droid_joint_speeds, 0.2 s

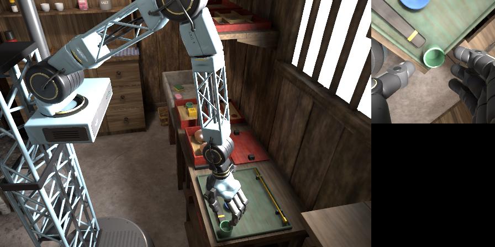R joints 13 54 -6 116 17 1 7, 619 -208 118, 13 -12 -98, 76 -63 18, 58, tips 0 -42 176, 30 40 178, 0 40 178, -30 40 178. Torso joints 739. Base. Camera 449 -827 937, 4 83 -56, 100 -5 -1

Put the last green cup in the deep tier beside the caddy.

[0.10, 0.00, 0.02, -0.05, 0.93, 0.06, -0.99, 0.61, 0.000, 0.000, 0.000, 0.000, 0.000, 0.000, 0.000, 0.000, 0.000, 0.000, 0.000, 0.000, -0.006, 0.000, 0.000, 0.00]
